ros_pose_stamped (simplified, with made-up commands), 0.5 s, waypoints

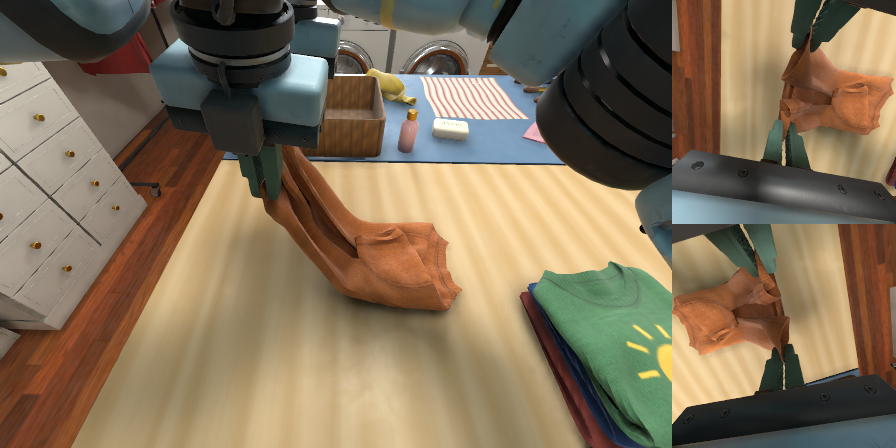R 558 69 989, -10 10 -99, 8 99 9, 5. L 450 77 989, 11 9 -99, -9 -99 -10, 6. Base. Camera 232 1 1171, 67 1 -74, 2 -100 0
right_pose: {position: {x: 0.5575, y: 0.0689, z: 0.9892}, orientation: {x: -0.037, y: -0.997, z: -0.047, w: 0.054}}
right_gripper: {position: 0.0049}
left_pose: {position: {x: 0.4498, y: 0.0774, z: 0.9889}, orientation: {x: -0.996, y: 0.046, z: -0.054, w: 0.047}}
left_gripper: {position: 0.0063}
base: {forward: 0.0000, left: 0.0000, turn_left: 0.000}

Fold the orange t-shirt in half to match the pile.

right_pose: {position: {x: 0.5575, y: 0.0689, z: 0.9992}, orientation: {x: -0.037, y: -0.997, z: -0.047, w: 0.055}}
right_gripper: {position: 0.0000}
left_pose: {position: {x: 0.4498, y: 0.0774, z: 0.9989}, orientation: {x: -0.996, y: 0.046, z: -0.054, w: 0.047}}
left_gripper: {position: 0.0067}
base: {forward: -0.0002, left: -0.0001, turn_left: 0.000}
